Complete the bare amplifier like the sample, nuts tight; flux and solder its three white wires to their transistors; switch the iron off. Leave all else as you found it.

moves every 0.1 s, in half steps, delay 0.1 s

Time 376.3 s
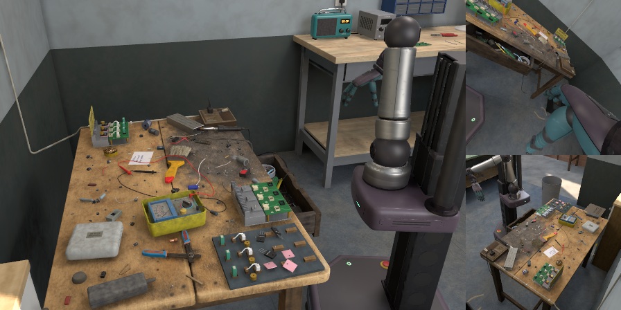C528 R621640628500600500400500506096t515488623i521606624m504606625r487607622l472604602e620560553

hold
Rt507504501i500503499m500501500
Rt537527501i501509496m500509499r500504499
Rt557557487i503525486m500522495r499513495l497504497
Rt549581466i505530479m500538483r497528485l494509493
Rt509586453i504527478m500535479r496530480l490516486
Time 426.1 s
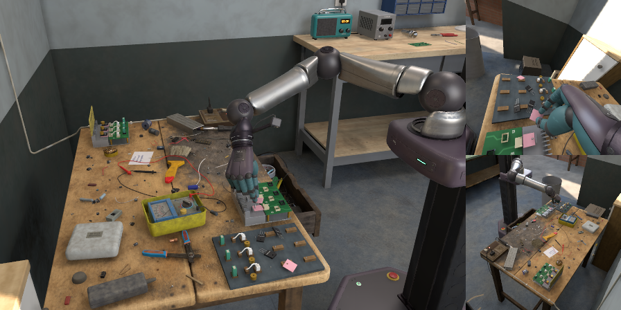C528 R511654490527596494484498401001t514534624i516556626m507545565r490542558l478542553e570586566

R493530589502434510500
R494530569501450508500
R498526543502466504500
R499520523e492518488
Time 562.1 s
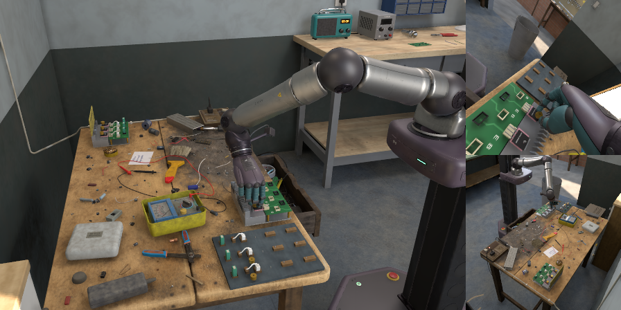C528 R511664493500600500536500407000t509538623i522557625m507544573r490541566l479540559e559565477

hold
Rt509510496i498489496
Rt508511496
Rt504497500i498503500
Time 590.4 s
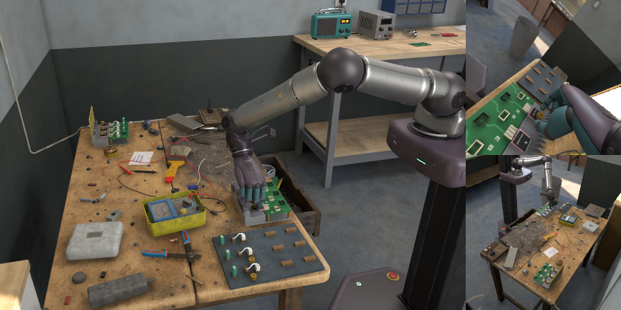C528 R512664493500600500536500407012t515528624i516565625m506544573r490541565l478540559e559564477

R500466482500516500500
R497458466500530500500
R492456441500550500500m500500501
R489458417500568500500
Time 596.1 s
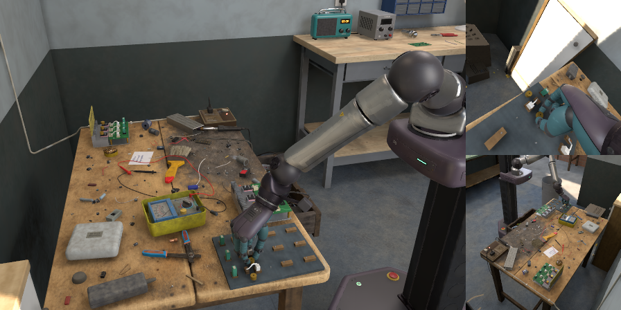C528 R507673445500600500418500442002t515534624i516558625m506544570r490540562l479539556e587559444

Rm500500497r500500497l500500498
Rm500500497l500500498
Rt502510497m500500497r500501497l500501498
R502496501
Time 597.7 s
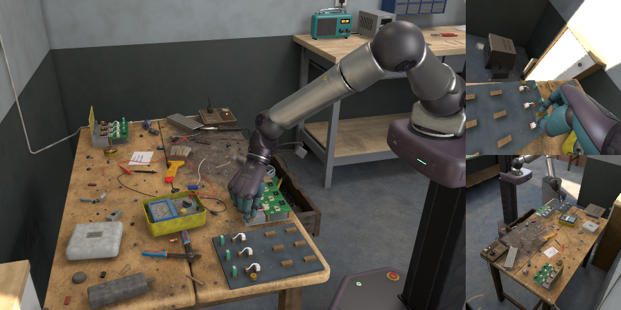C528 R507654466499600500451500413003t516534624i516558625m507545563r490542556l478542550e581547457

R507502656498404499500
R506514653498406499500
R506522644500412497500
R504528627500422497500
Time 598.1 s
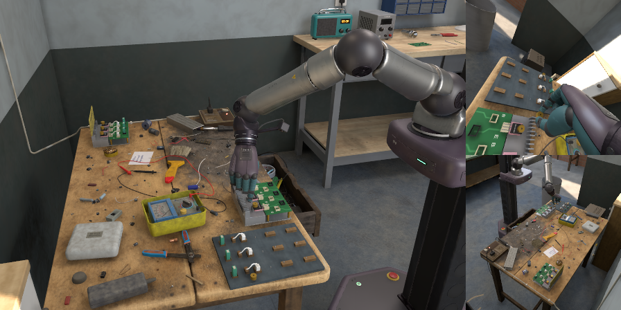C528 R508654489499600500499500400003t516534624i516558625m507545563r490542556l478542550e566553472

R505530605500436500500
R505528575500454500500
R504524545500472500500
R503516524
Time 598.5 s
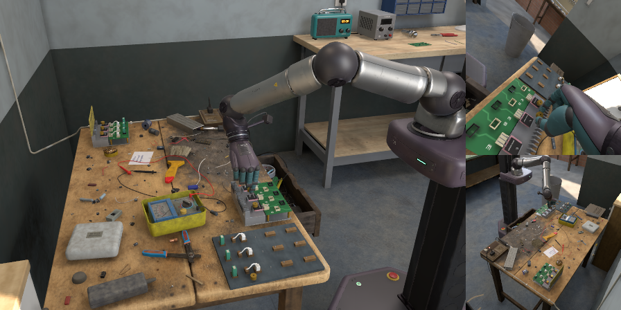C528 R509659505500600500534500406003t516534624i516558625m507545563r490542556l478542550e556564484

hold
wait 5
R501498498
hold
hold
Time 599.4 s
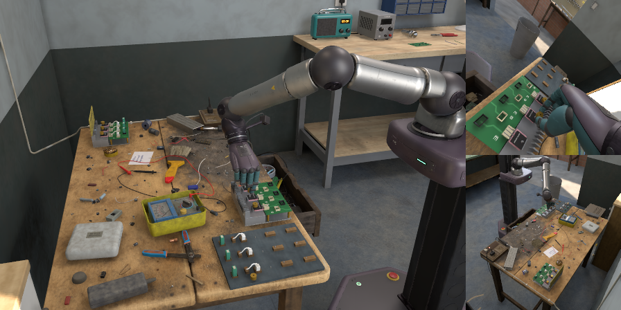C528 R509660507500600500536500407003t516534624i516558625m507545563r490542556l478542550e556565485

hold
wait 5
R502504501
R502508501
hold
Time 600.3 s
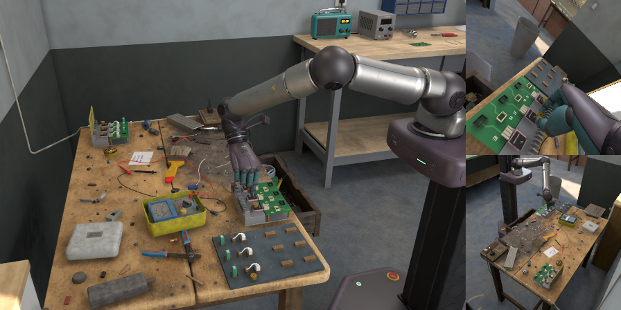C528 R509661506500600500536500407003t516534624i516558625m507545563r490542556l478542550e556566485

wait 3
R503500503
hold
R502502504
R502506504
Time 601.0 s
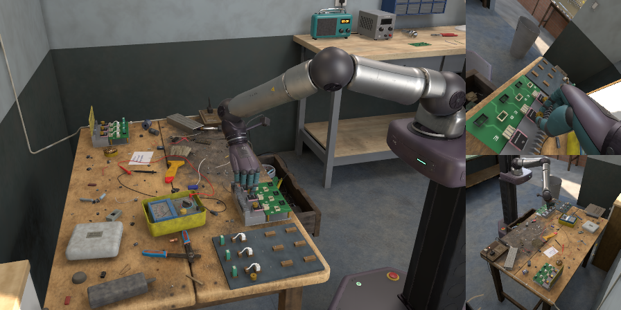C528 R509662507500600500536500407003t516534624i516558625m507545563r490542556l478542550e556566485

R502510501
R502512501
R503512500
hold
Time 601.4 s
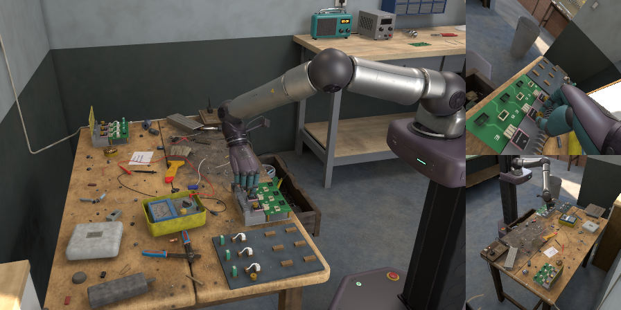C528 R509663507500600500536500407003t516534624i516558625m507545563r490542556l478542550e555567486

R502504501
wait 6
R502500504
hold
hold
Rt501505498i501494498m500500501r500500501l500500501
Rt500496500i500504500m500500502r500499502
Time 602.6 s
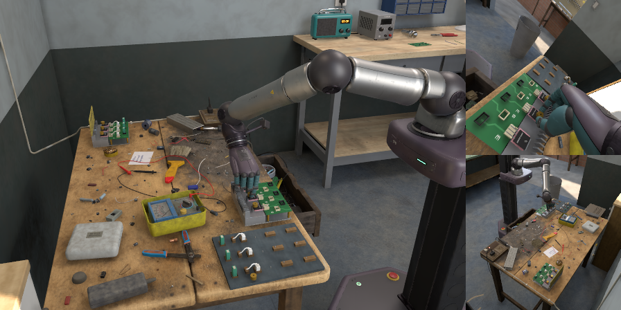C528 R509664507500600500536500407003t515535624i516559626m507545563r490542556l478542551e555568486

Rt499495500i502504500m500500503r500499503l500499502
Rt495497500i505502500l501499502
Rt491501500i509498500m500500502r500500502
Rt489505500i510495500m500500502l501500501
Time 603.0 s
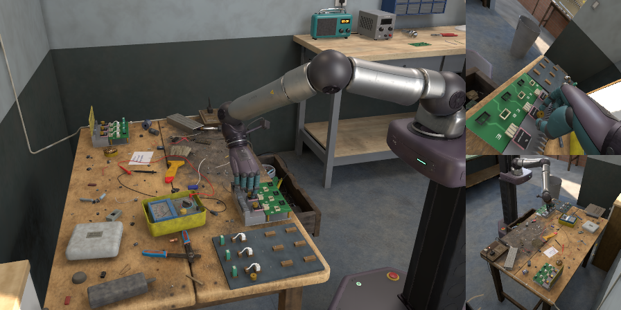C528 R509664507500600500536500407008t510531624i521562626m507545566r490541559l479541553e555568486

Rt493506500i507494499r500500502l500500501
Rt500508500i501493499m500500502l500500501
Rt507510499i496490498l500500501
Rt510511498i494488497
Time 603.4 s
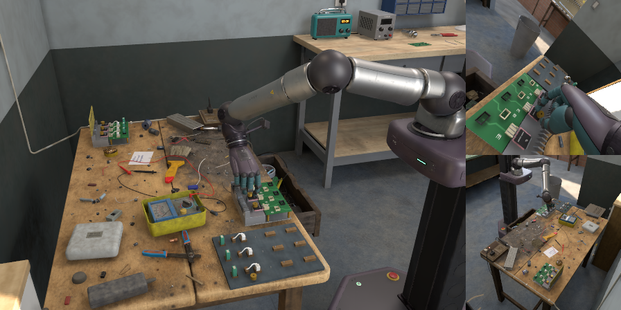C528 R509664507500600500536500407000t506539624i527555625m507545568r490541561l478541554e555568486

Rt510506499i495491497
Rr500500501
Rt510507498i496491496l500500501
Ri496491496
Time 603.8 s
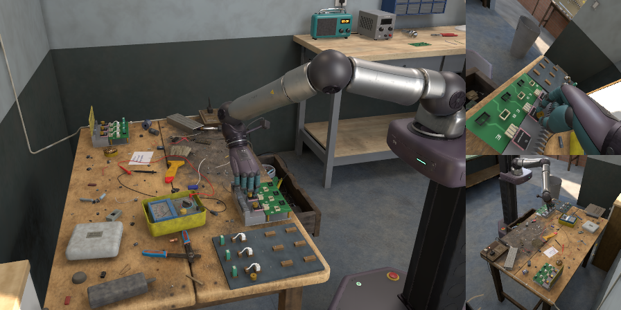C528 R509664507500600500536500407000t508538624i524555626m507545569r490541562l478541555e555568486

Rt510509496i496490495m500500501
Ri496489495
Rt509511496i496488495
hold
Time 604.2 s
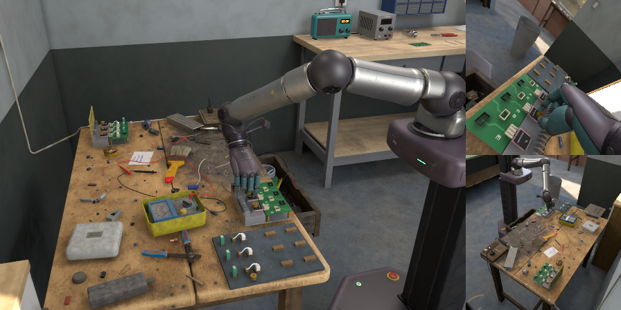C528 R509664507500600500536500407001t512536624i518559626m507545570r490541562l478541555e555568486

R502498501t507512496
Rt503498500i500501500
Rt502495500i500503500
Rt501495500i500504500
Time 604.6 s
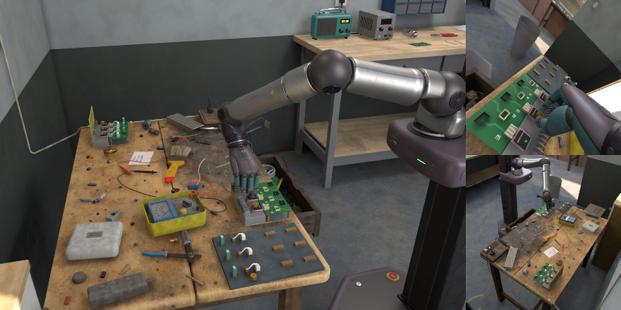C528 R509664507500600500536500407004t516534624i516560626m507545570r490541562l478541555e555568486

Rt496497500i502502500
Rt491500500i507499500
Rt488504500i511496500
Rt490506500i510494500
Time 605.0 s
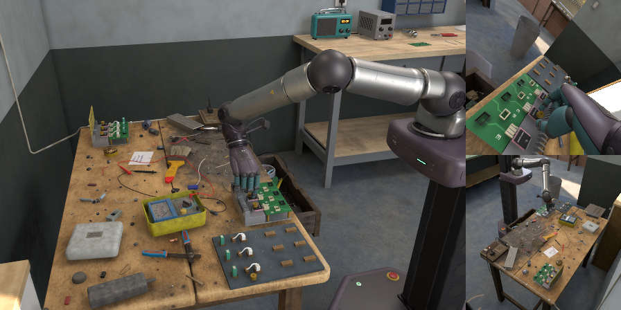C528 R509664507500600500536500407008t510531624i521562626m507545570r490541562l478541555e555568486

Rt497507499i504493499
Rt504510499i497491498
Rt509512498i494488496
Rt511507499i495491497
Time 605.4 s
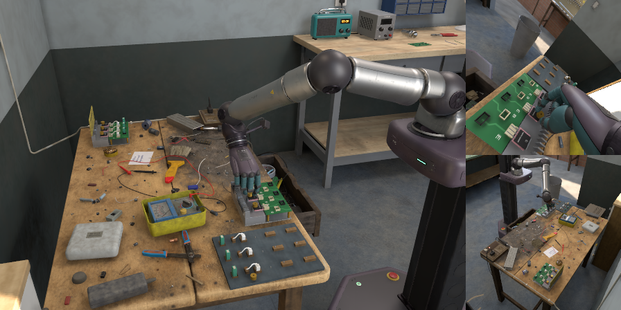C528 R509664507500600500536500407000t506539624i525555625m507545570r490541562l478541555e555568486

Ri496492497
hold
Rt509508497i496491496
Rt510509497
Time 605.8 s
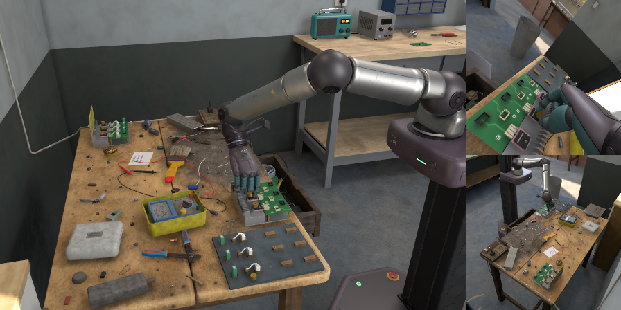C528 R509664507500600500536500407000t508537624i523556626m507545570r490541562l478541555e555568486

Rt510510496i496490495
Ri497489495
Rt509512495i497488495
Ri499487496
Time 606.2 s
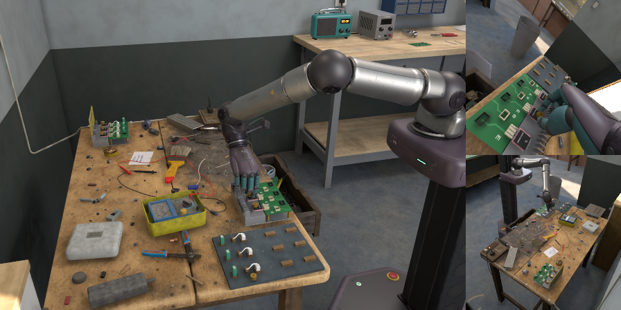C528 R509664507500600500536500407001t512536624i518559626m507545570r490541562l478541555e555568486

Rt503499500i498500500
Rt502497500i500502500
Rt501495500i499504499
Rt499496500i501503500
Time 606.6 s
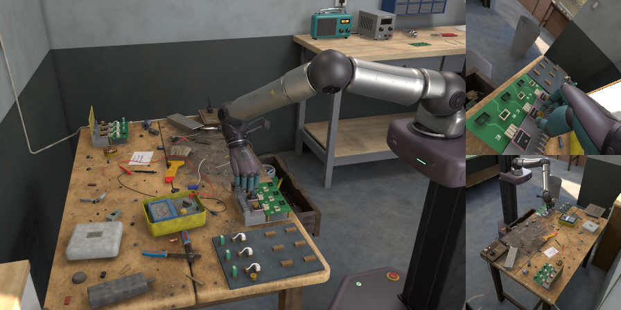C528 R509664507500600500536500407005t516533624i516561626m507545570r490541562l478541555e555568486

Rt494498500i506501500
Rt489502500i510497500
Rt488506500i510494500
Rt494507500i506494500
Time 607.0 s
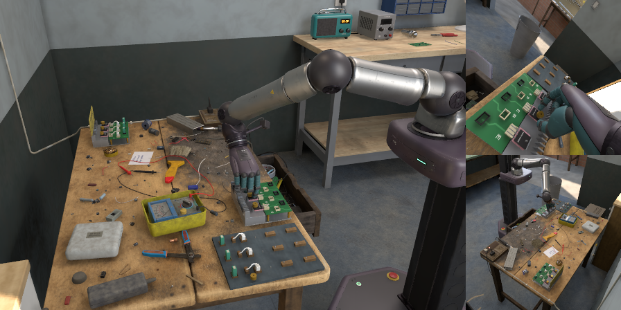C528 R509664507500600500536500407005t505532624i525560626m507545570r490541562l478541555e555568486

Rt502509499i500492498
Rt508511498i495489496
Rt509511498i494488496
Rt510507499i496492498
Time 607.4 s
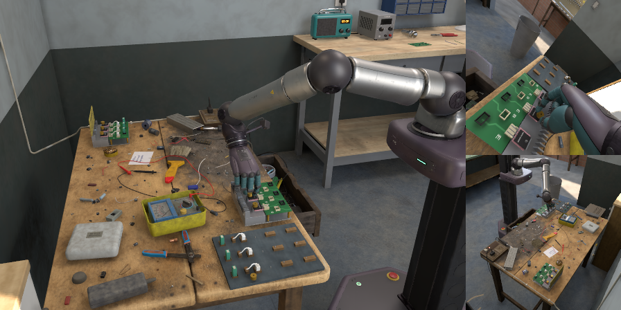C528 R509664507500600500536500407000t506539624i525555625m507545570r490541562l478541555e555568486

Ri497492497
Rt510508498i497491496
Rt510508497i496491496
Rt510509496i495490495
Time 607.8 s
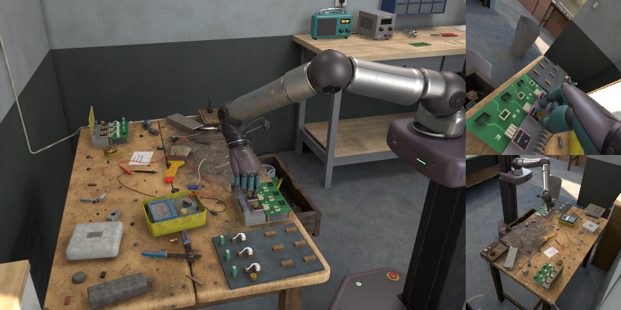C528 R509664507500600500536500407000t508538624i523556626m507545570r490541562l478541555e555568486

Rt510510496
Ri497488496
Rt508512496
hold
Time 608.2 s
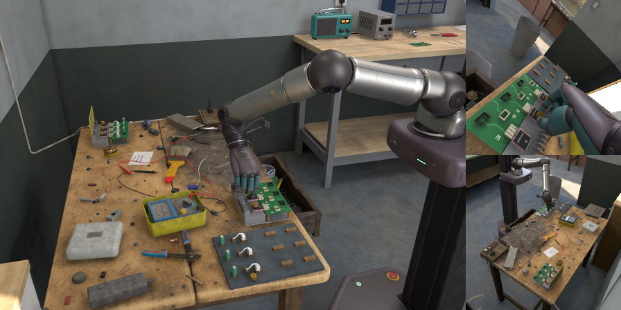C528 R509664507500600500536500407002t513535624i517559626m507545570r490541562l478541555e555568486

Rt502498500i499501500
Rt501495499i499504499
hold
Rt496497500i504502500
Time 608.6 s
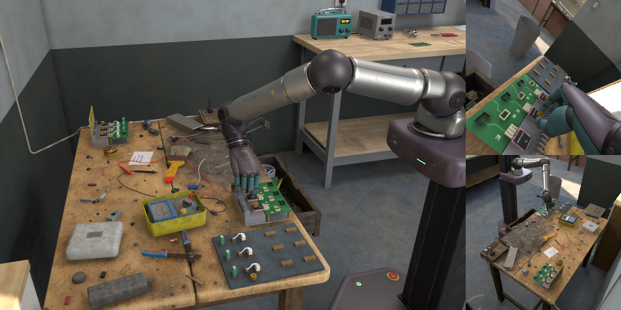C528 R509664507500600500536500407006t516532624i515562626m507545570r490541562l478541555e555568486

Rt491500500i509499500
Rt488504500i511496500
Rt491507500i508494499
Rt498508500i502493499
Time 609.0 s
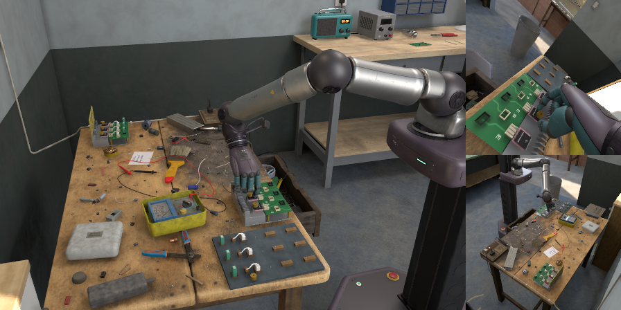C528 R509664507500600500536500407003t504534624i527559625m507545570r490541562l478541555e555568486

Rt506510499i497490498
Rt510512498i495488497
Rt510507499i495491497
hold
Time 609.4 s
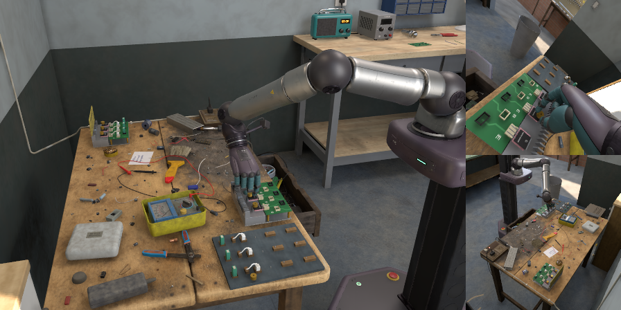C528 R509664507500600500536500407000t507539624i525554625m507545570r490541562l478541555e555568486

Rt510507498
Rt510508497i496491496
Rt510509497
Rt510510496i496490495
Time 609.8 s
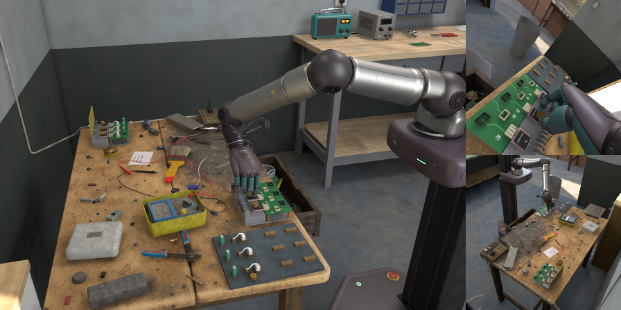C528 R509664507500600500536500407000t509537624i521557626m507545570r490541562l478541555e555568486

Rt510511496i497489495
hold
Ri499487496
Rt503499500i498500500
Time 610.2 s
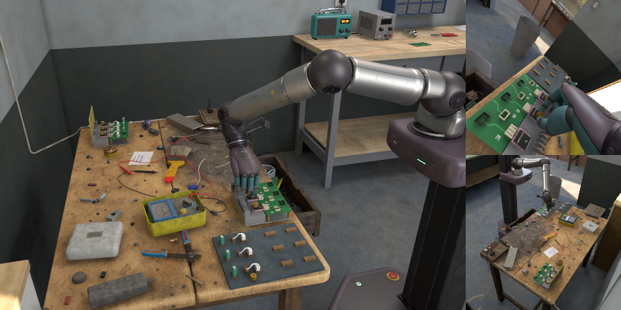C528 R509664507500600500536500407002t514535624i517559626m507545570r490541562l478541555e555568486

Rt502496500i498503500
Rt502495500i500504500
Rt498496500i502502500
Rt493499500i507500500
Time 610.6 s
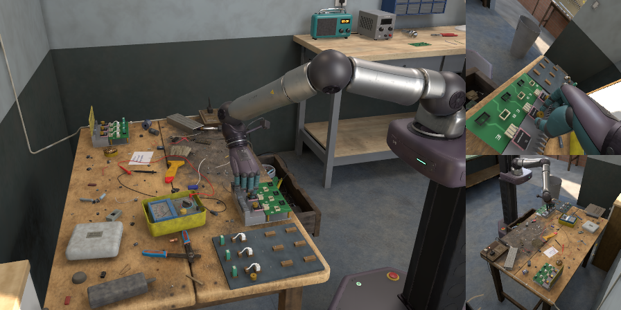C528 R509664507500600500536500407008t516531624i516562626m507545570r490541562l478541555e555568486

Rt488503500i510497500
Rt489506500i510495500
Rt495507499i505494499
Rt503509499i499491498
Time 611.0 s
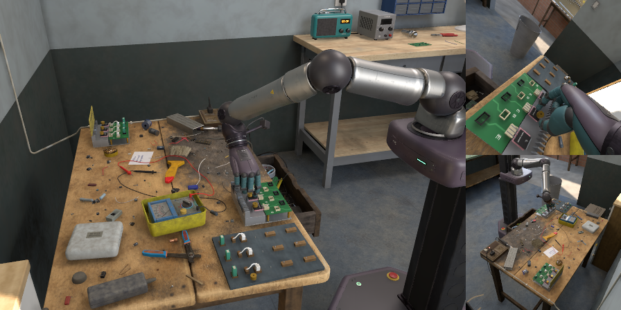C528 R509664507500600500536500407001t503535624i528558626m507545570r490541562l478541555e555568486

Rt509512498i495488496
Rt509511498i494488496
Rt509507499i495492497
Rt510507498
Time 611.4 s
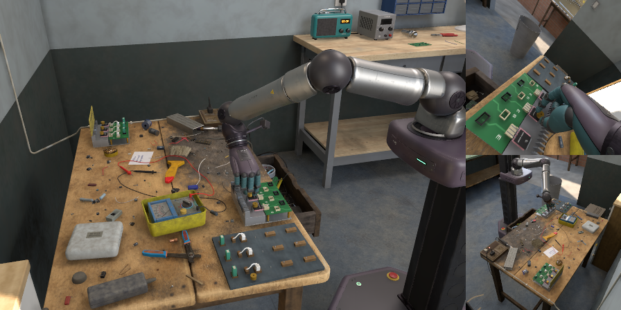C528 R509664507500600500536500407000t507539624i524555626m507545570r490541562l478541555e555568486

hold
Rt510509497i496491496
Rt510510496
Rt510510496i496489495
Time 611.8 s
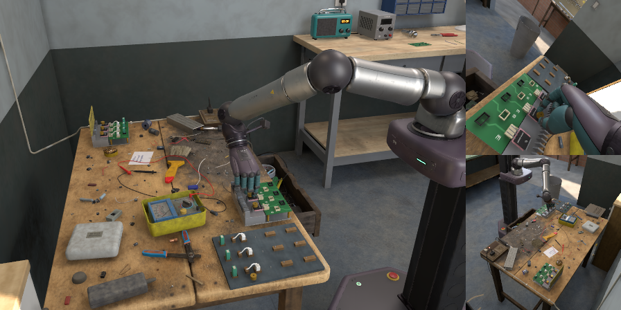C528 R509664507500600500536500407000t509537624i521557626m507545570r490541562l478541555e555568486

hold
Rt508512496
Ri501487496
Rt502497500i499502500
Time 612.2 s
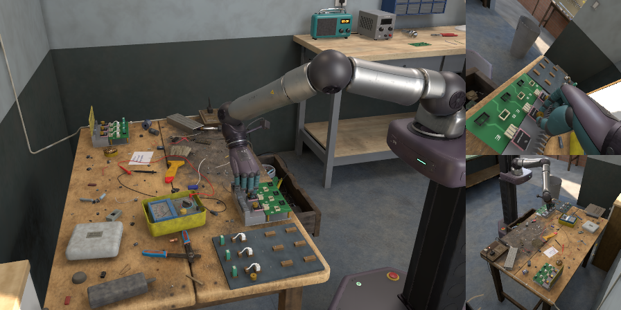C528 R509664507500600500536500407002t514535624i516559626m507545570r490541562l478541555e555568486

Rt502495500i499504500
Rt500495500
Rt495498500i504502500
Rt490502500i509498500
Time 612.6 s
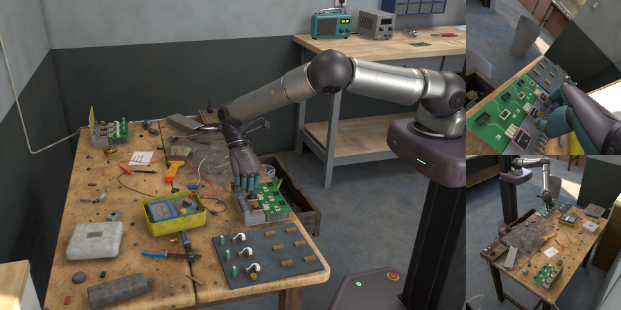C528 R509664507500600500536500407009t515530624i516563626m507545570r490541562l478541555e555568486

Rt488505500i511495500
Rt492506499i507494499
Rt499508499i501493498
Rt507511498i496490497
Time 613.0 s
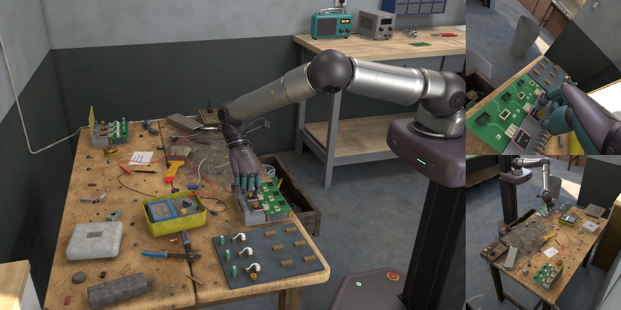C528 R509664507500600500536500407000t504537624i527556625m507545570r490541562l478541555e555568486

Rt510512498i495488497
Rt510507499i496491498
hold
Rt510507498i496491496
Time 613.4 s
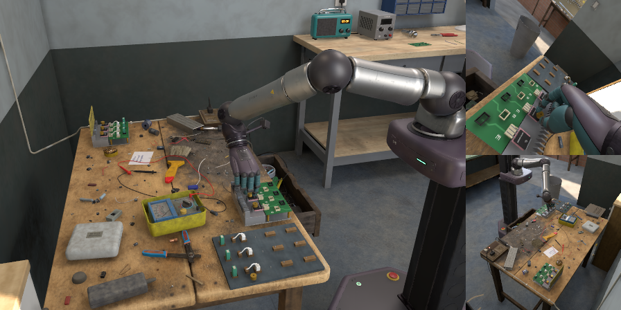C528 R509664507500600500536500407000t507538624i524555626m507545570r490541562l478541555e555568486

Rt510508497
Rt510509497i495490496
Rt510510496i496490495
Rt510511496i497489495
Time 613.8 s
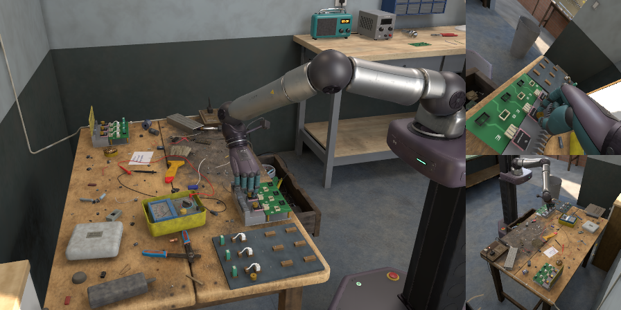C528 R509664507500600500536500407000t510536624i520558626m507545570r490541562l478541555e555568486

hold
Ri500487496
Rt503498500i499500500
Rt502495500i498503500
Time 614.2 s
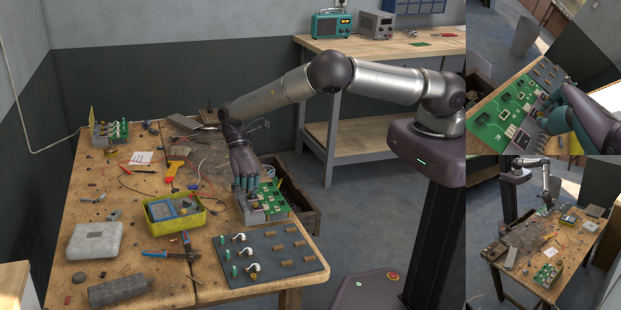C528 R509664507500600500536500407003t515535624i516560626m507545570r490541562l478541555e555568486

Rt501495500i499504500
Rt497497500i502502500
Rt492500500i508500500
Rt488504500i511496500
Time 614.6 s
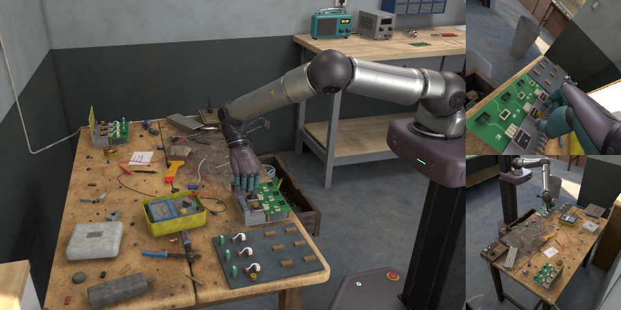C528 R509664507500600500536500407009t512530624i519563626m507545570r490541562l478541555e555568486

Rt490506500i510495500
Rt496507500i503493499
Rt504510499i497490498
Rt509512498i494488496
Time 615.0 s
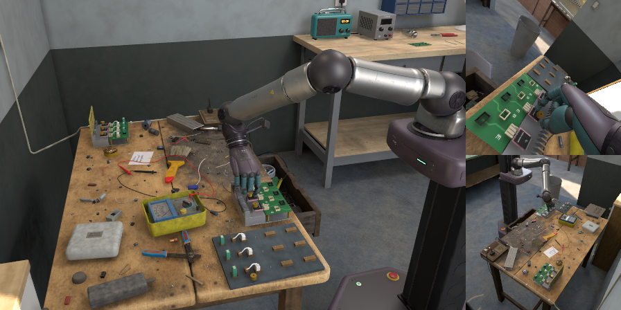C528 R509664507500600500536500407000t504537624i527556626m507545570r490541562l478541555e555568486

Rt511507499i495491497
hold
Rt510507498
Rt510508497i497491496
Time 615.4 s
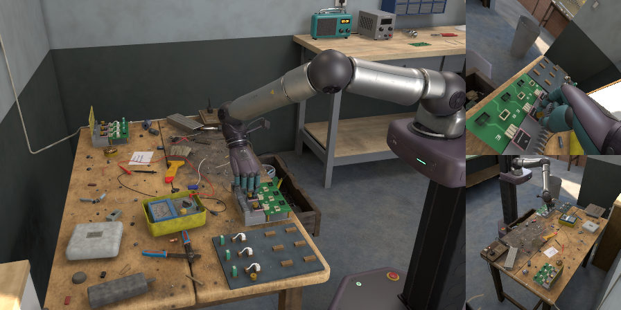C528 R509664507500600500536500407000t508538624i523556626m507545570r490541562l478541555e555568486

Ri496490495
Rt510510496
Ri497489495
Rt509512496i498488496
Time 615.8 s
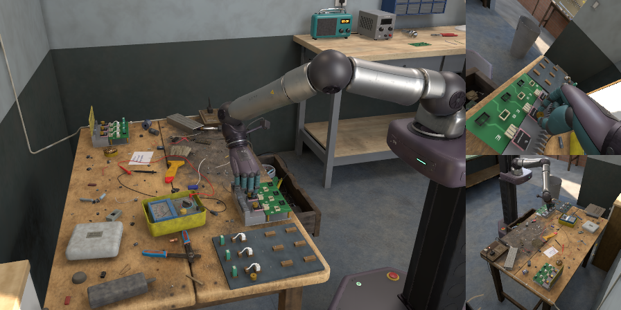C528 R509664507500600500536500407001t511536624i519558626m507545570r490541562l478541555e555568486

hold
Rt504499500i498500500
Rt502496499i498502499
Rt502495499i499504499
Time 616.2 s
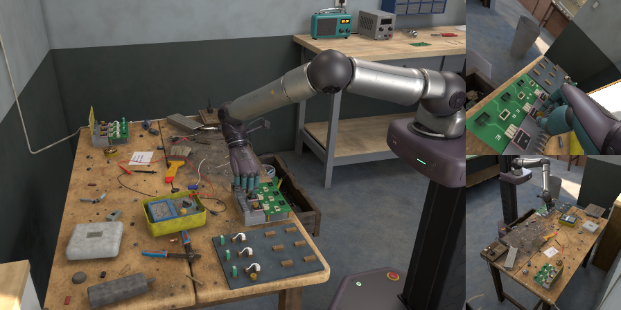C528 R509664507500600500536500407005t516534624i516561626m507545570r490541562l478541555e555568486

Rt499496500i501503500
Rt494498500i506501500
Rt489503500i510497500
Rt488506500i510494500
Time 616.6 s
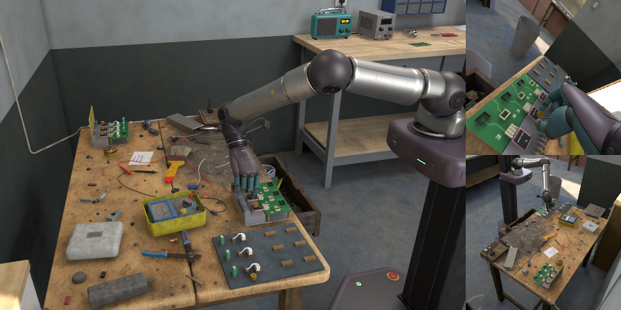C528 R509664507500600500536500407008t510531624i522562626m507545570r490541562l478541555e555568486

Rt493507500i505494499
Rt501508499i499492498
Rt508511499i495489497
Rt510511498i495488497
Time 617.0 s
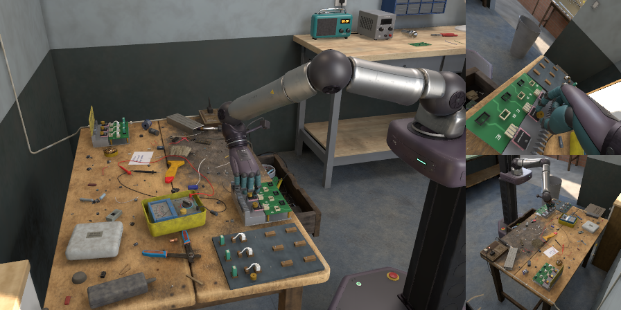C528 R509664507500600500536500407000t506539624i525555625m507545570r490541562l478541555e555568486

Rt510507499i496492498
hold
Rt510507498i497491496
Rt510508497i496491496
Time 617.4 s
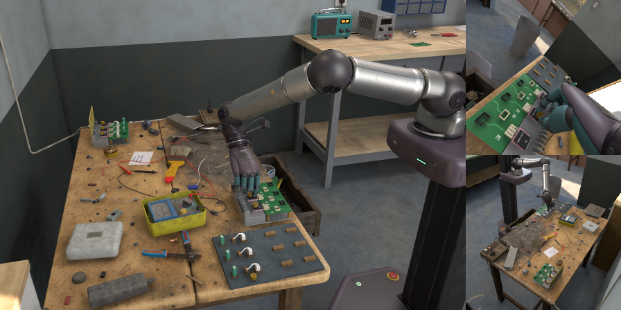C528 R509664507500600500536500407000t508538624i523556626m507545570r490541562l478541555e555568486

Rt510509496i496490495
Rt510510496i496489495
hold
Rt509512496i499488496
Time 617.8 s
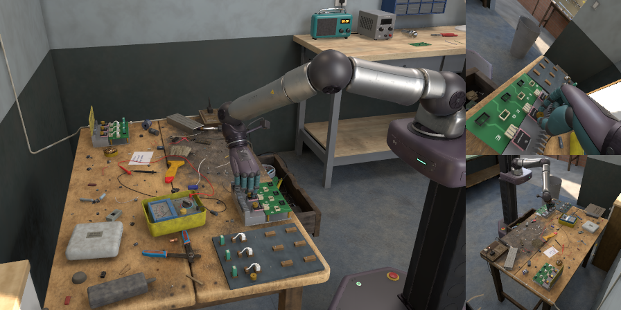C528 R509664507500600500536500407001t512535624i518558626m507545570r490541562l478541555e555568486

hold
Rt503498500i499501500
Rt501495500i499504500
Rt500495500
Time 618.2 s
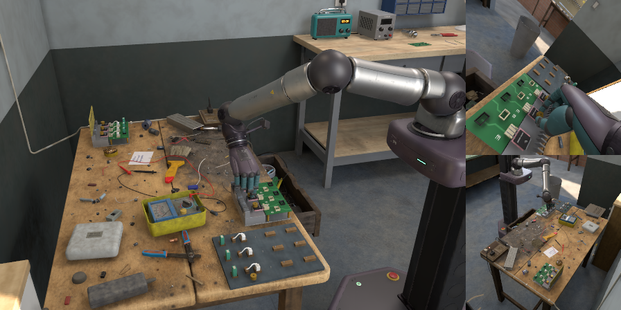C528 R509664507500600500536500407004t516534624i516560626m507545570r490541562l478541555e555568486

Rt495497500i503502500
Rt491501500i508499500
Rt488505500i511496500
Rt491506500i508494499
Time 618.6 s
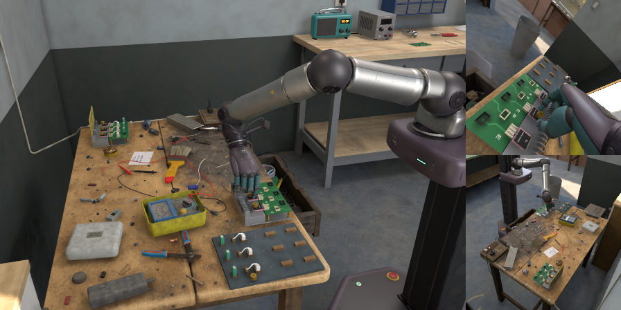C528 R509664507500600500536500407006t507532624i524561626m507545570r490541562l478541555e555568486

Rt498507499i502493498
Rt506510498i497490497
Rt510512498i495488497
Rt510507499i495491498
